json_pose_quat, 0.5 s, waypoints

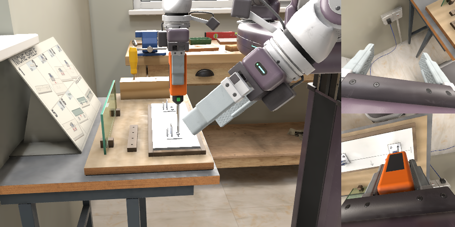R 349 78 988, 0 0 -100, 2 100 0, 46. L 341 452 1017, 68 -25 -69, -55 -80 -24, 94. Base. Camera 435 901 1190, -8 -94 -34, -100 9 -1
{"right": {"position": [0.349, 0.078, 0.988], "rotation": [0.002, 0.009, 1.000, 0.001], "gripper": 0.046}, "left": {"position": [0.341, 0.452, 1.017], "rotation": [0.003, 0.865, -0.314, 0.391], "gripper": 0.094}, "base": [0.000, 0.000, 0.000]}

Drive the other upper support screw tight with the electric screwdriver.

{"right": {"position": [0.348, 0.078, 0.981], "rotation": [0.002, 0.009, 1.000, 0.003], "gripper": 0.037}}
